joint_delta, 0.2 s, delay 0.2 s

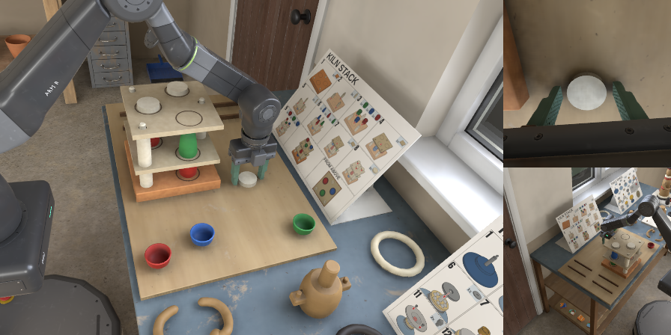R joints -15 56 70 0 54 95, 651 89 27, 0 0 -100, 99 17 0, 66. Torso joints 445. Base. Camera 386 -615 724, 27 70 -66, 96 -25 13

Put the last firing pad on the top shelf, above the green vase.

R500500500500500500479 B500500500
